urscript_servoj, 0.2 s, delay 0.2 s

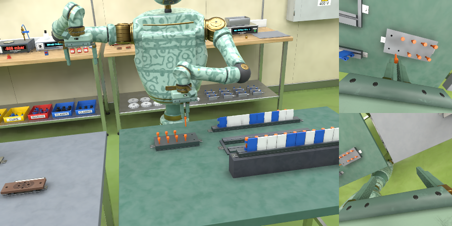R joints 108 71 -77 110 -136 148 162, 383 -371 1239, 0 0 -100, 0 -100 0, 110. L joints 59 23 -69 106 106 -129 131, 406 75 976, 1 0 -100, 20 -98 0, 10. Torso joints 413. Camera 1748 113 1590, -91 -7 -41, -6 100 -6
servoj([1.8764, 1.2333, -1.3416, 1.9167, -2.3759, 2.5827, 2.8351]) # right
rq_move(0) # right
servoj([1.0311, 0.4033, -1.1987, 1.8444, 1.8526, -2.2598, 2.2838]) # left
rq_move(232) # left
set_torso([0.413])

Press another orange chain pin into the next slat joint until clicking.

servoj([1.8720, 1.2348, -1.3400, 1.9181, -2.3748, 2.5787, 2.8374]) # right
servoj([0.9415, 0.7516, -1.1053, 2.1294, 1.9099, -2.2317, 2.2051]) # left
rq_move(255) # left
set_torso([0.414])
